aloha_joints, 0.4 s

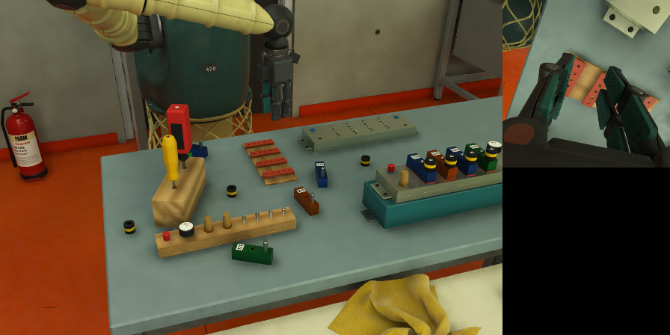R joints 119 20 74 119 112 73 -9, 534 99 115, 0 0 -100, 98 19 0, 38. Torso joints 555. Base. Camera 1681 -320 677, -82 25 -52, 30 95 -2
[2.074, 0.345, 1.288, 2.072, 1.956, 1.270, -0.159, 0.34, 0.555, 0.000, 0.000, 0.000]

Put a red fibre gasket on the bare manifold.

[2.051, 0.408, 1.201, 2.054, 1.899, 1.229, -0.053, 0.34, 0.555, 0.000, 0.000, 0.001]
